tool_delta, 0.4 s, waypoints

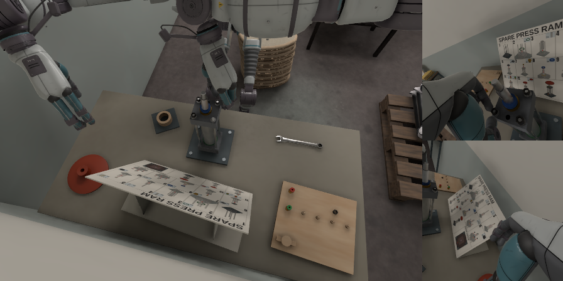R -387 483 349, -1 100 0, 47 0 -88, 87, tips 21 4 153, 34 111 155, 10 111 155. L -8 545 402, 0 100 0, -53 0 85, 4, tips 24 -42 133, 26 -77 136, 9 -54 92. Base. Camera 789, -5 90 44, 100 6 0

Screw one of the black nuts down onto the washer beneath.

R498500502500500500499t500500500i500500500m500501500 L506485501500500500499t500501500i501502499m500500500 B500500499
